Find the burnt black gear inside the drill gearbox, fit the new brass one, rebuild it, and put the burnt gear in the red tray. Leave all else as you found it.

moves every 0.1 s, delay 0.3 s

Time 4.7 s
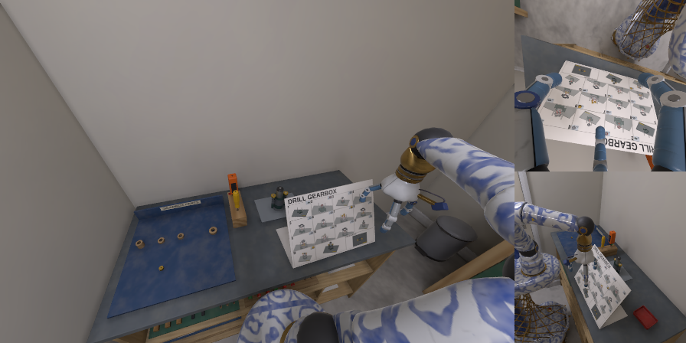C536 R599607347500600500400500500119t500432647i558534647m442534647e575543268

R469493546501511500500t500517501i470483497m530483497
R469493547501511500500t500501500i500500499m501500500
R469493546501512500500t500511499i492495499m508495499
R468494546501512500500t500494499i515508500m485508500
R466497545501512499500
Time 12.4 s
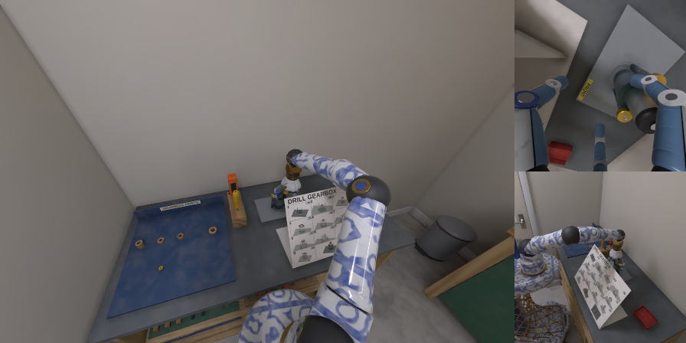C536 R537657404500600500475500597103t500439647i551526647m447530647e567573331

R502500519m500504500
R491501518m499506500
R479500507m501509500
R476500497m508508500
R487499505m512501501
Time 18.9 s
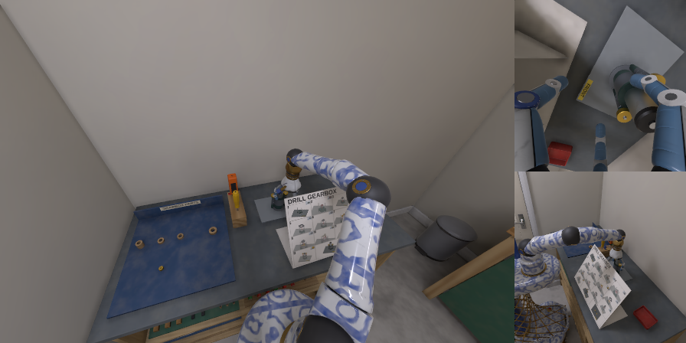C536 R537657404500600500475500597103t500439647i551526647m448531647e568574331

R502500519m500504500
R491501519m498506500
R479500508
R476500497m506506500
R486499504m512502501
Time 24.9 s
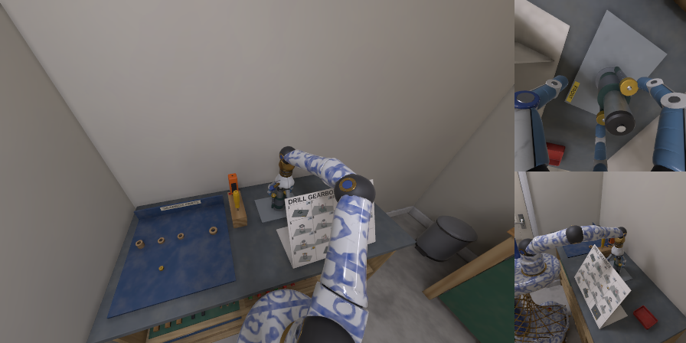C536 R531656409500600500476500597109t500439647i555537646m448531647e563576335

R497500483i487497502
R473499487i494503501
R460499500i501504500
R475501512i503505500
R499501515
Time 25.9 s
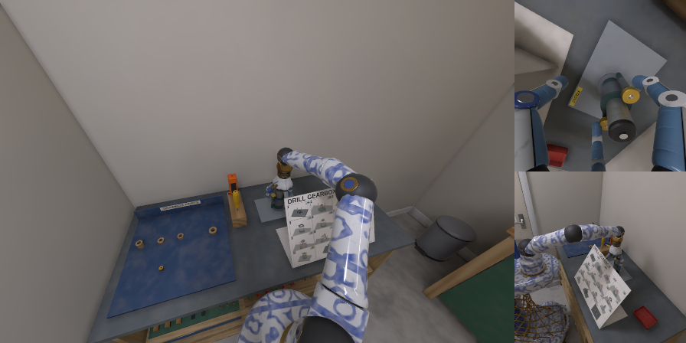C536 R528656408500600499476501597104t500439647i553530647m446522646e561576336

R499500518m517498502
R505501517m508498501
R503501507m502497500
Rm498497500
hold
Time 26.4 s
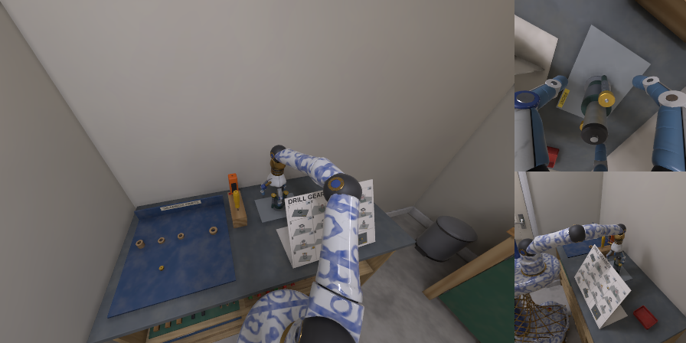C536 R522656413500600500475500597107t500439647i553530647m446533646e555580341

hold
hold
R501499500
R501499501
hold
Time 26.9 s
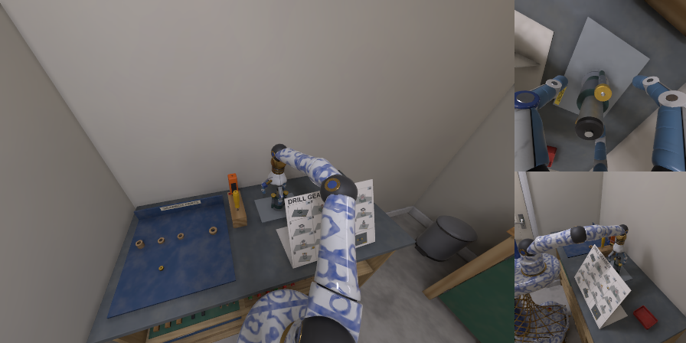C536 R522656415500600500475500597105t500439647i553530647m448530647e554581341

hold
hold
R522500496
R538500492
R526499487e519489487
R501499484e507486490
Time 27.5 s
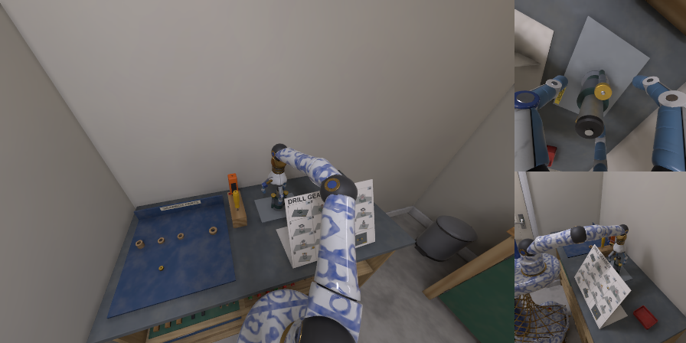C536 R523656415500600500475500597105t500439647i553530647m448530647e554581341

R497500481
R509499481i497494500
R521499493i495493501
R524500503i490492501
R514500496i486494502
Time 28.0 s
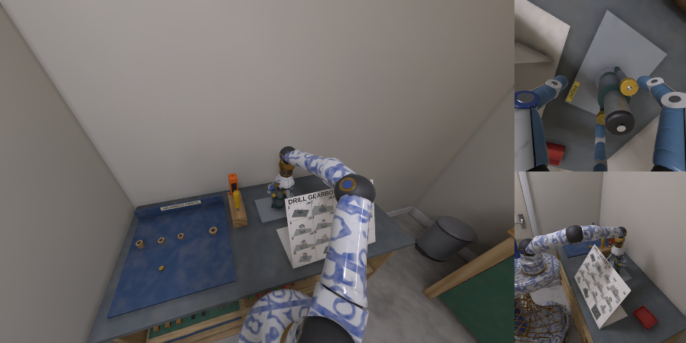C536 R531656409500600500476500597109t500439647i557535646m448530647e563576335

R497500483i486499501
R473499486i495503501
R460499499i501504500
R475500512i503505500
R499500516
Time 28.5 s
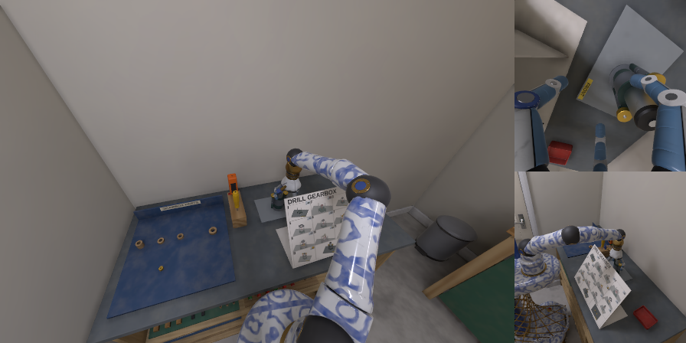C536 R537656404500600500475500597103t500439647i551526647m448530647e567573331

R502500519m500505500
R491501519m497507500
R479500508i501500500m500510500
R476500497m507508501
R486499504m511502501
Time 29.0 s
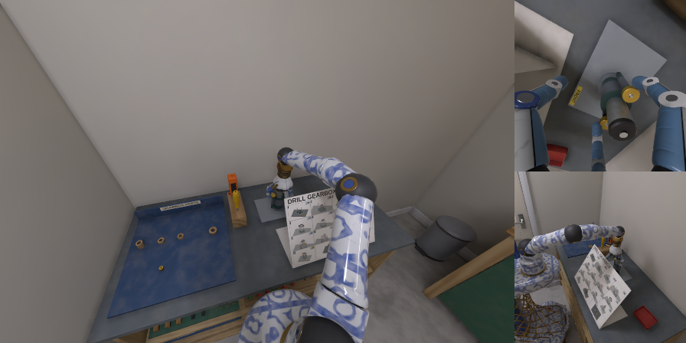C536 R528656408500600499476501597104t500439647i552530647m446523647e561576336

R503500517m512497502
R527500515m505497501
R540500501m501497500
R525499488m499497500
R502500483
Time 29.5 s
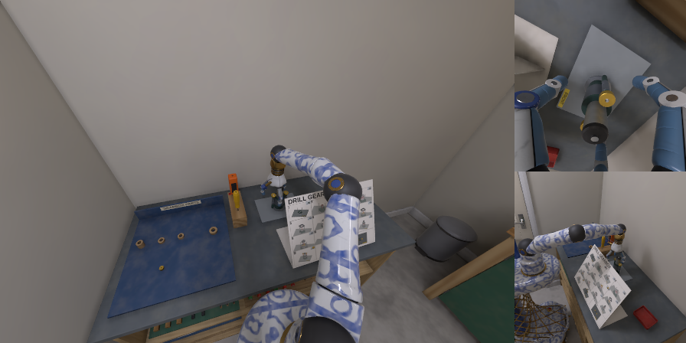C536 R523656413500600500475500597107t500439647i552530647m447534646e556579340

R497500481
R508499481i498494501m499500500e510486487
R520499492i495492501
R524500502i490490502
R515500495i485493502
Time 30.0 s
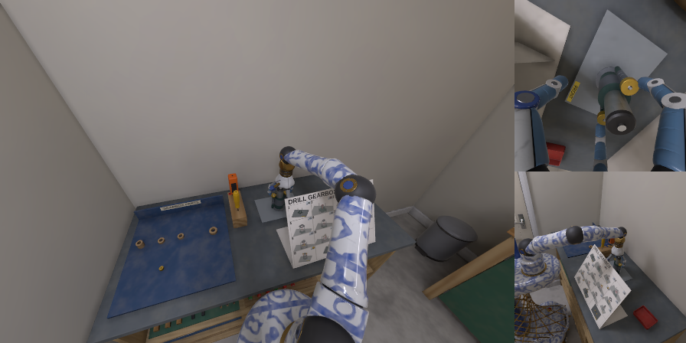C536 R531656409500600500476500597110t500439647i556537646m448530647e563576335

R500500484i483498501
R480499489i493502500
R470499504i501503500
R477500514i504504500
R489500515
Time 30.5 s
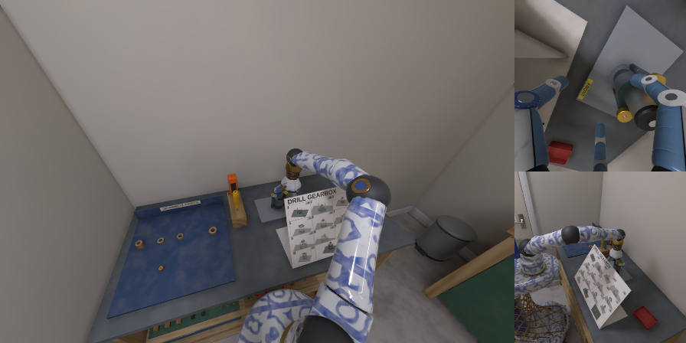C536 R537656404500600500475500597103t500439647i551526647m447530647e567573331

R492500513
R488500513i501501500m502504500
R482500507m504503500
R480500502m508502501
R488499508m512500501
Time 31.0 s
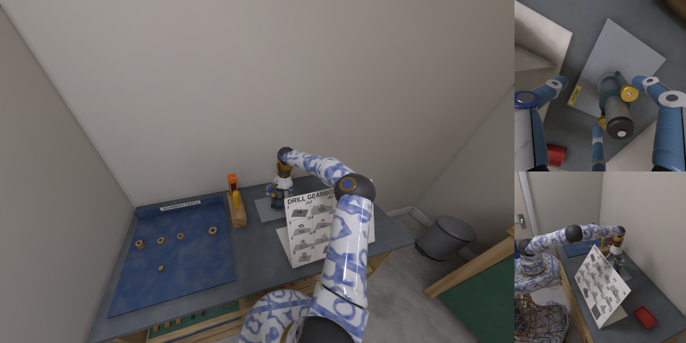C536 R528656409500600499476501597106t500439647i552530647m443526646e560576337

R502500516m512498501
R524501511m504499501
R538501498m499499500
R524499487
R501499483
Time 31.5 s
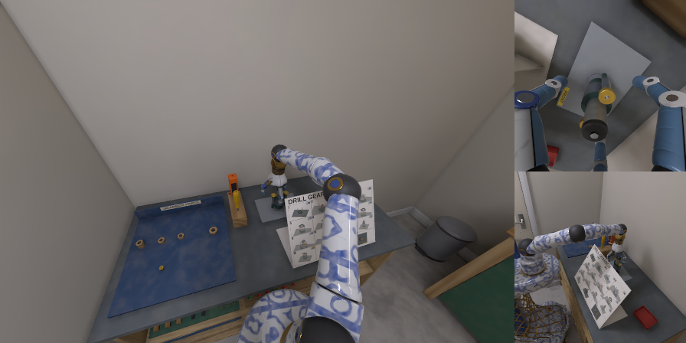C536 R523656414500600500475500597105t500439647i552530647m448531646e555580340

R497500481
R509499481i498494500
R520499492i496492501
R523499502i490489502
R515500495i484492502
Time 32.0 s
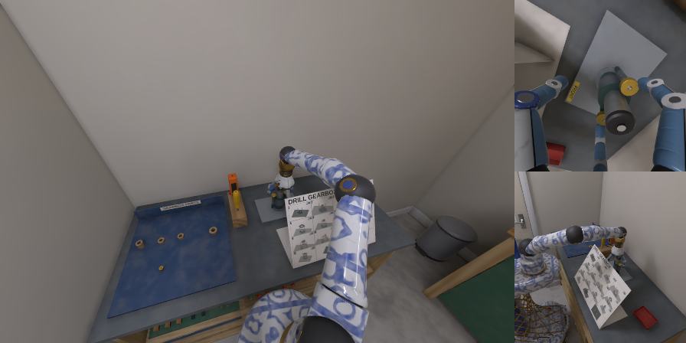C536 R531656409500600500476500597109t500439647i556538646m448530646e563576335

R500500483i483497502e504486489
R481499489i492502501
R470499504i501504500
R476501515i504504500
R489500515i504503500
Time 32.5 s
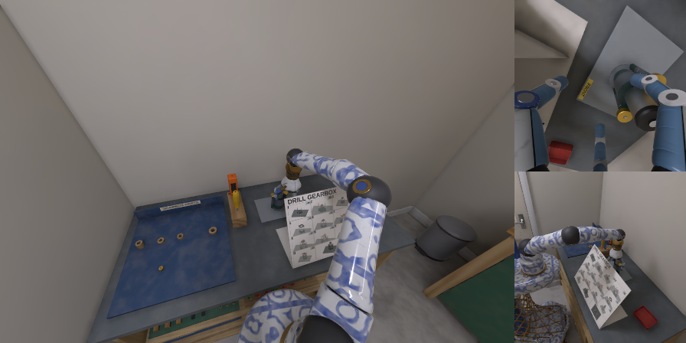C536 R537656404500600500475500597103t500439647i551526647m448530646e567573331

R492499513
R488500512m504503501
R482501506m506502501
R482500501m508499501
R490499507m508496501
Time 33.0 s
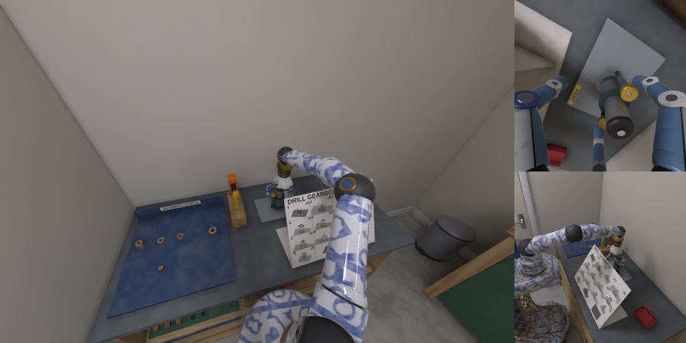C536 R528656409500600500476500597108t500439647i552530647m442529646e560576336

R500500517m505496501
R503501515m500498500
Rm498499500
hold
Rm498500500
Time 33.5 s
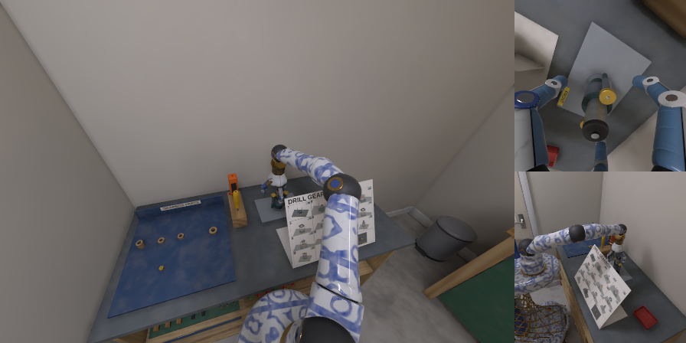C536 R523656414500600500475500597104t500439647i553530647m450531647e555580340

R502500500
R516500495
R529499489
R524499485
R509500484
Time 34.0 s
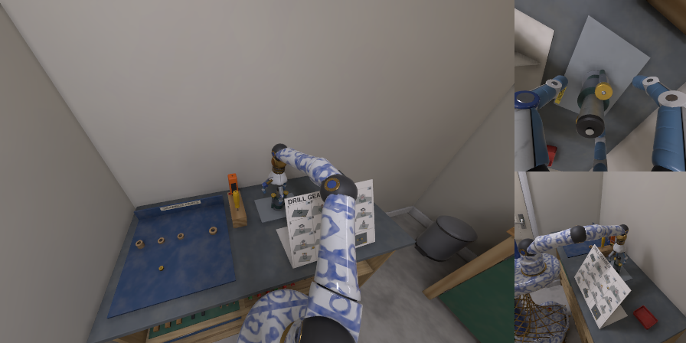C536 R523656415500600500475500597105t500439647i553530647m448530647e554581341

R505500484i498497500
R511499485
R518500493i494493501
R519500500500500500500i490495501
R510500494i490498501
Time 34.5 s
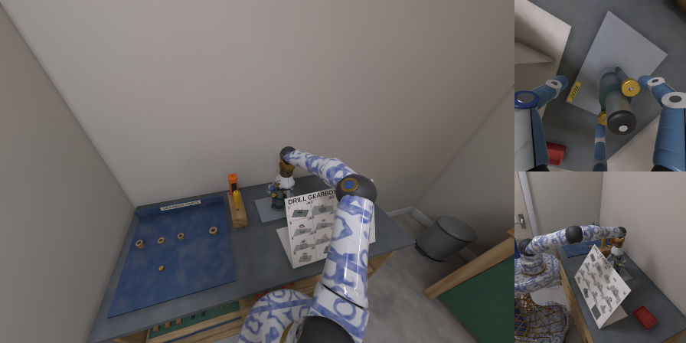C536 R532656408500600500476500597110t500439647i558535646m447530647e563576335

R497500485
R482500490i499503500
R474500505i502504500
R478500515
R489500515
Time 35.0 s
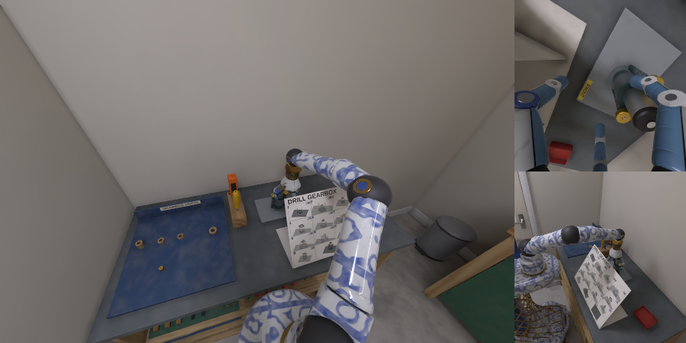C536 R536656403500600501475499597103t500439647i551527647m447530647e568573331

R492500513
R488500512m504502500
R482500506m506502500
R481500501m509500501
R490499508m509496501
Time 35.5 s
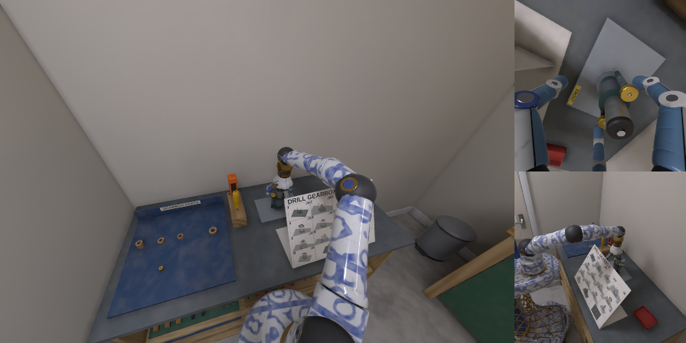C536 R528656409500600500476500597108t500439647i552530647m442529646e561576336

R502499516m506496501
R520501509m500498500
R531501495m497499500e517493490
R524499486
R508499484
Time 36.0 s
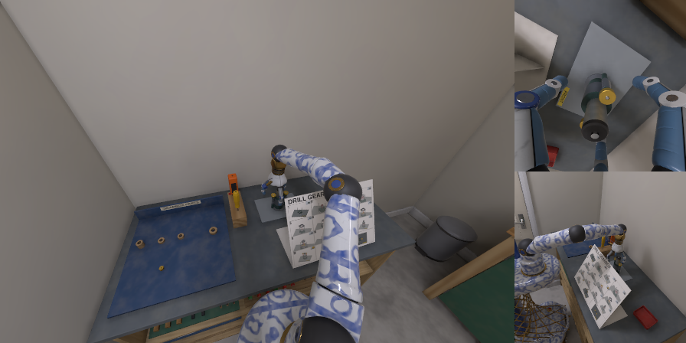C536 R523656414500600500475500597104t500439647i552530647m450531647e556580340

R504500485i498497500
R511499486i496495501
R518499494i494496501
R520500500i491497501
R511501494i491499501
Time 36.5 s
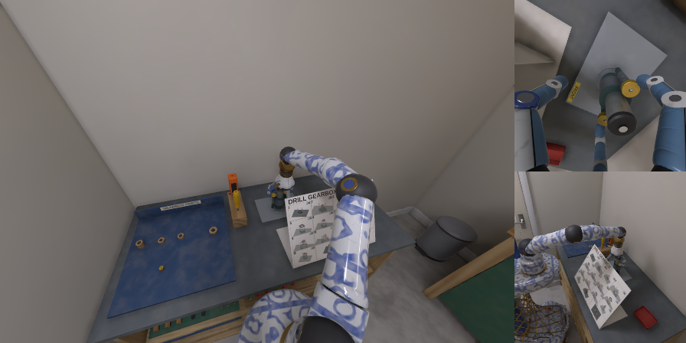C536 R531656408500600501475499597109t500439647i557533646m448530647e563575335

R497500485
R482499490i499503500
R473499505i501503500
R478501515i502503500
R489500515
